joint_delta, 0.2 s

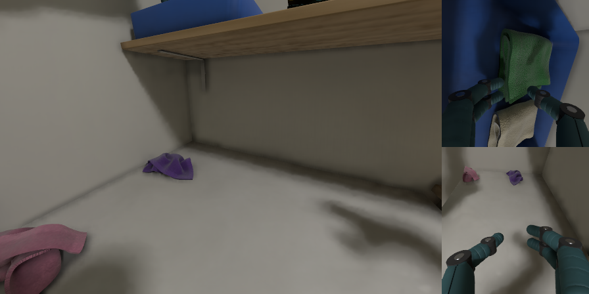R joints 33 68 -18 101 116 -67 24, 452 -225 980, 15 80 -59, 99 -10 12, 36, tips 0 -27 145, 12 25 146, -12 26 146. L joints 107 71 -72 66 84 -76 -152, 663 396 1232, 62 9 -78, 77 12 62, 36, tips 0 27 145, 12 -26 147, -12 -26 146. Torso joints 483. Base. Head 26 24. Camera 191 40 1073, 82 40 -41, 43 -90 0

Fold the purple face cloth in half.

R500500500500500500500501t500500500i500499500m500500500 L503503502505500494502500t500500499i500499500m500499500
